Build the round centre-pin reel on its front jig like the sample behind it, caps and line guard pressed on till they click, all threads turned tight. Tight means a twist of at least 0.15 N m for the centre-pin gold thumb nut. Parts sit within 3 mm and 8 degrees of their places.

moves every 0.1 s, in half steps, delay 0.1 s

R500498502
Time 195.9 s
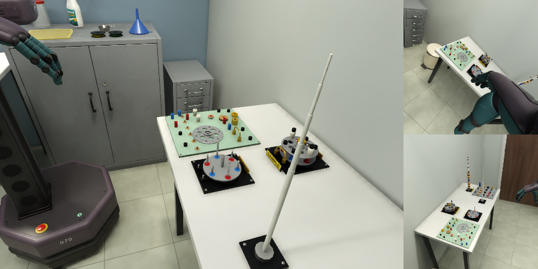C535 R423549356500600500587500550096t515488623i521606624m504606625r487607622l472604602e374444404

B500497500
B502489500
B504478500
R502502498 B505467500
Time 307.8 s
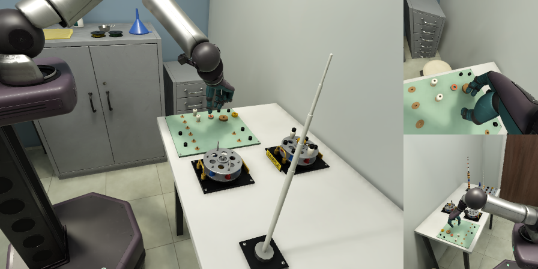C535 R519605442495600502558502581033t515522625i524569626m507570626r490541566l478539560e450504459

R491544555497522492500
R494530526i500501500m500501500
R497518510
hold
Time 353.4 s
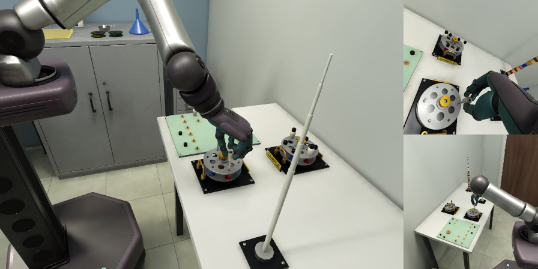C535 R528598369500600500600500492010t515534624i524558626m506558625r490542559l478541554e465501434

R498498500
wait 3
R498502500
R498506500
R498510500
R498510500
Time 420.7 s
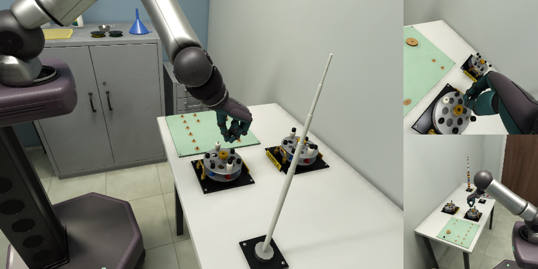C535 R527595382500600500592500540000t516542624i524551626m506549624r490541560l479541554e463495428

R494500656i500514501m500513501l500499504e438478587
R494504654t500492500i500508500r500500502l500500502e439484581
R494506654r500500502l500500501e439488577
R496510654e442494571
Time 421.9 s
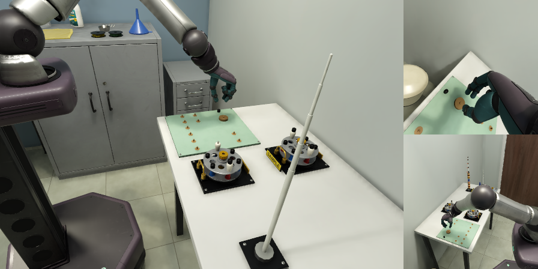C535 R526603456500600500591500540021t515529624i524565625m506565626r490540566l478539559e438494462

R497564560
R498546528
hold
hold
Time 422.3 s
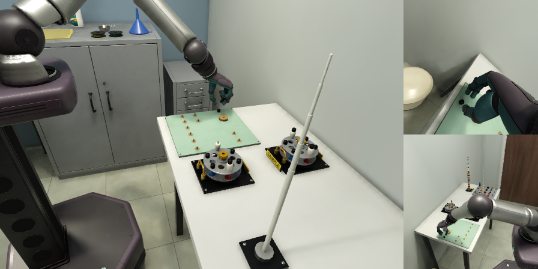C535 R526613466500600500591500540021t515529624i524565625m506565626r490540566l478539559e438501467

R500502498
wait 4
R500498496
R501498494
hold
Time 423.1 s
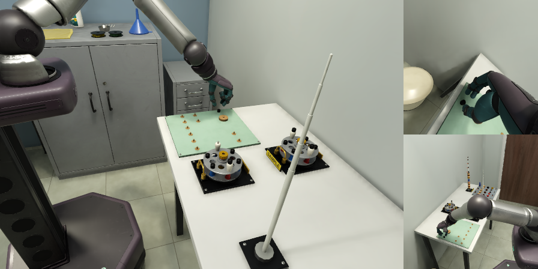C535 R526613466500600500591500540021t515529624i524565625m506565626r490540566l478539559e439502467

R500498496
hold
hold
R500512498
R500526498
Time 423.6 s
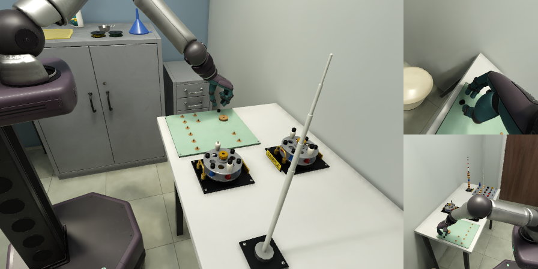C535 R526613466500600500591500540021t515529624i524565625m506565626r490540566l478539559e439502467

R500538498
R500540498
R500528498
R498516498
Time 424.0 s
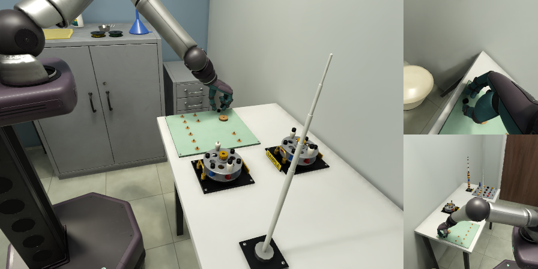C535 R526619466500600500591500540021t515529624i524565625m506565626r490540566l478539559e440506468

hold
Rt500504500i500495500m500495500
hold
Rt500504500i500495500m500494500
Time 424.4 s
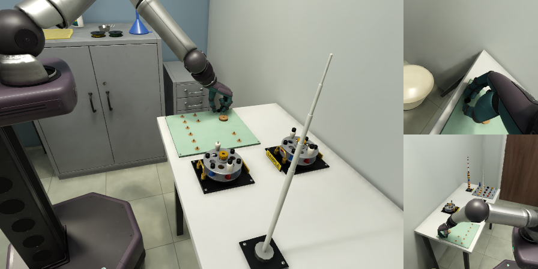C535 R526620466500600500591500540017t515531624i524562625m506562626r490540566l478539559e441508469

Rt500504500i500495500m500494500
Ri500495500m500494500
Rt500503500i500495500m500494500
Rt500499500i500494500m500499499
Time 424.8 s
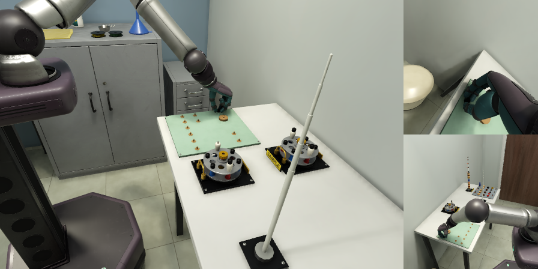C535 R526620466500600500591500540007t515534624i524557626m506556626r490540566l478539559e441508469

Rt500502500i499499500m500498499
Rt500507498i499498499m500497498r500500498l501500499
Ri499500499r500500497l501500497
R500496498i499498499m500497499
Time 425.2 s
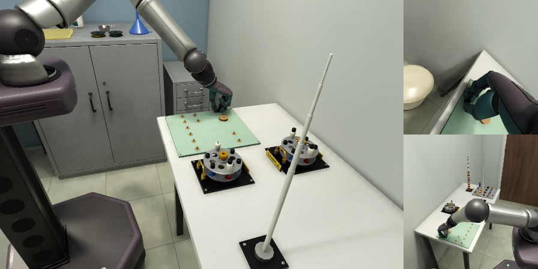C535 R526620466500600500591500540006t515534625i524555626m506555625r490540566l479539559e441508469

R500478498i499497499r500500497
R499454492l500501498e489470493
R496426472t500505499r500501498
R495406445
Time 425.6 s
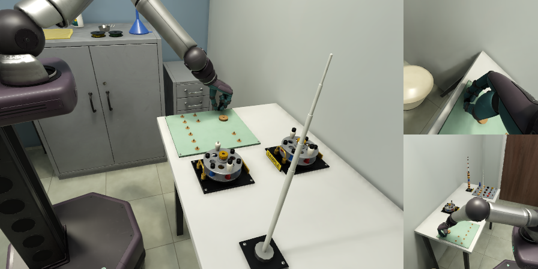C535 R526618466500600500591500540005t515535624i524556626m506555626r490540562l479539556e440506468

R494406413
R492414389
R492432369t501506498r499500499
R490446361
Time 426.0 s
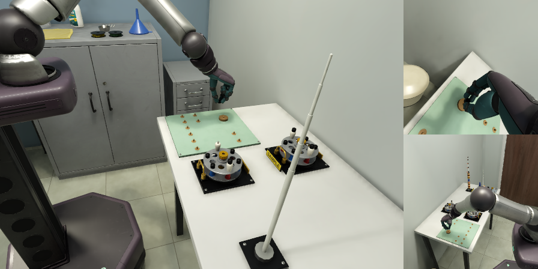C535 R525603453500600500592500540006t515534625i524555626m506555626r490541561l479540555e438495463

R489460354e529472446
R489468350e535482447
R487476350e541490445
R487482348r500501499l500500499e547494440
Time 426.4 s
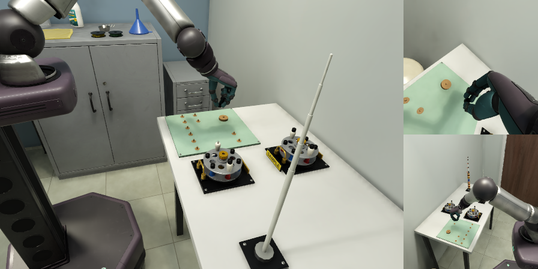C535 R524596431500600500591500540005t515535624i524555626m506555626r490541560l479540555e442489455

R487490348e554500436
R487496348t500507499i500496499e558508433
R489504352m500496499e562516429
R488514360e562524429
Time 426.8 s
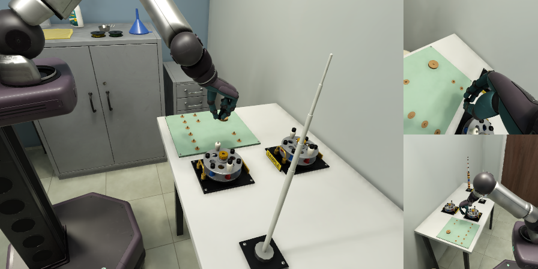C535 R522595408500600500591500540005t515535625i524555626m506555626r490542560l478540554e450489445

R492526391e557528441
R493534425e546530458
R496528459
hold
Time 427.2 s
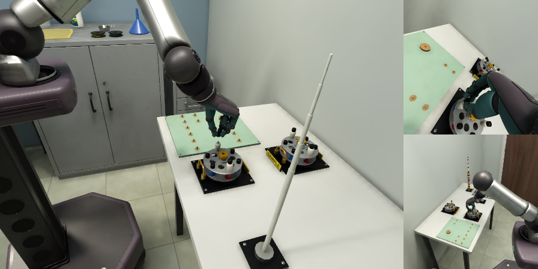C535 R521599391500600500591500540005t515535625i525555626m507555626r490542560l478540554e459493435

hold
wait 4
R498500502
hold
hold
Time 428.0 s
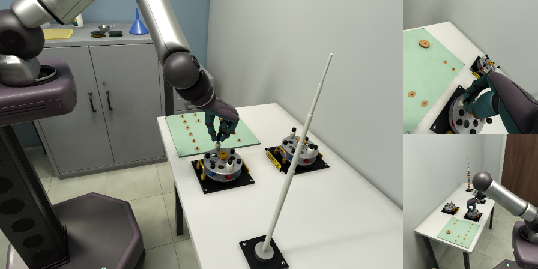C535 R521600390500600500591500540005t515535625i525555626m507555626r490542560l478540554e461494434

R498498502
hold
hold
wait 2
R500502498t501507498i499497499m499496498r500500499
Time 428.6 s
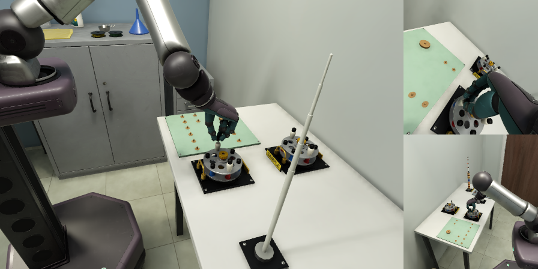C535 R521600390500600500591500540005t515535625i525555626m507555626r490542560l478540554e460494434

R502506498
R502510498
R500512500
R500512500
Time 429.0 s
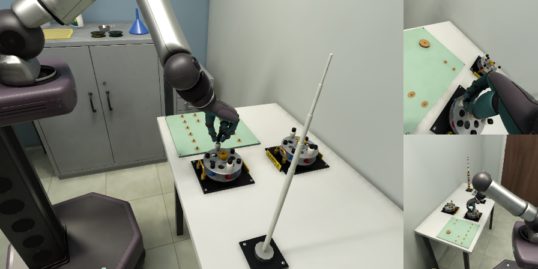C535 R521601390500600500591500540005t515535625i524555626m506554626r490542559l478540554e461495434

R498510500
hold
hold
hold
